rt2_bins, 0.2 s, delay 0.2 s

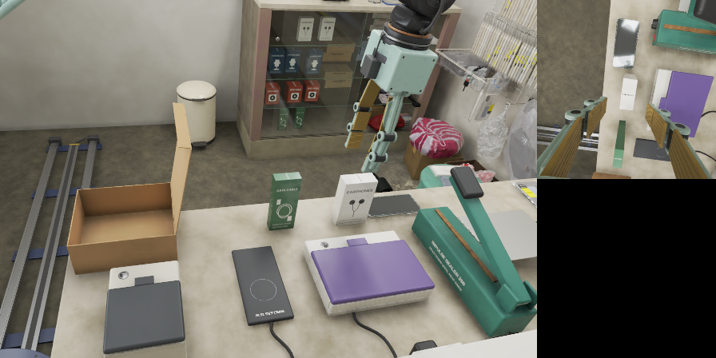R 970 48 206, -9 1 -100, -1 -100 -1, 80. Camera 544 -611 679, 25 76 -61, 96 -25 9

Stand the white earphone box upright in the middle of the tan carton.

0 128 128 128 128 128 128 139
